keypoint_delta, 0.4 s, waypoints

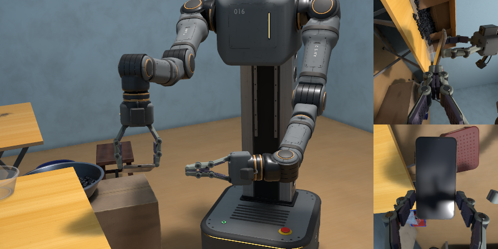R -140 390 1014, -4 99 -13, 98 6 17, 75. L -10 422 1023, -100 0 4, 0 -98 21, 0. Camera 535, -2 28 96, 100 6 0

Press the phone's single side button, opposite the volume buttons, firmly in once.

R536491475523503502487494467 L476497498501498499500498499
